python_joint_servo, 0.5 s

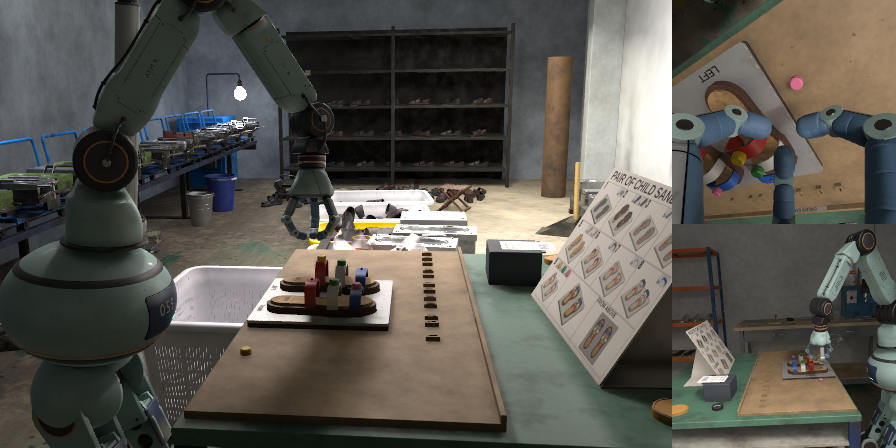R joints -27 21 120 -19 40 11, 365 146 966, 1 -18 -98, 85 52 -8, 23, tips 0 -20 132, 17 10 133, -17 10 132. Torso joints 309. Base. Camera 593 -1249 1299, -12 97 -21, 99 12 -1
arm.servo_j([-0.477, 0.365, 2.101, -0.325, 0.691, 0.184])
arm.gripper.move(0.023)
arm.move_thumb(0.000, -0.020, 0.132)
arm.move_index(0.017, 0.010, 0.133)
arm.move_middle(-0.017, 0.010, 0.132)
torso.move(0.309)
base.move(0.000, 0.000, 0.000)

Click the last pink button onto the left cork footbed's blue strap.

arm.servo_j([-0.477, 0.506, 2.114, -0.391, 0.547, 0.282])
arm.gripper.move(0.024)
arm.move_index(0.016, 0.009, 0.132)
arm.move_middle(-0.017, 0.009, 0.132)
